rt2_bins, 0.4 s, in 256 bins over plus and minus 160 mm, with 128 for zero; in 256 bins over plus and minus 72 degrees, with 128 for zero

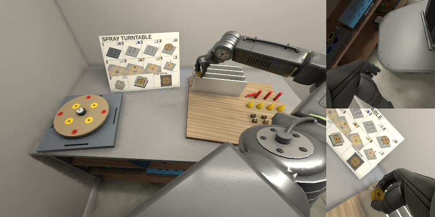R 461 -470 990, 0 0 -100, 96 -29 0, 22, tips 13 21 104, 20 56 105, 5 55 106, -8 35 48, -18 34 43. L 110 257 432, -30 35 -89, -57 68 47, 81, tips 13 10 103, 18 -89 104, 3 -90 105, -11 -90 102, -24 -88 86. Base. Head -32 52. Camera 115 -41 1376, 52 -33 -79, -53 -85 0

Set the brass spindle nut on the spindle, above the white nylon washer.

0 127 127 128 128 128 128 232 128 128 128 128 128 128 128 128 128 128 128 128 128 128 128 128 128 128 128 128 128 0 128 128 128 128 128 128 128 128 128 128 128 128 128 128 128 144 152 128 128 128
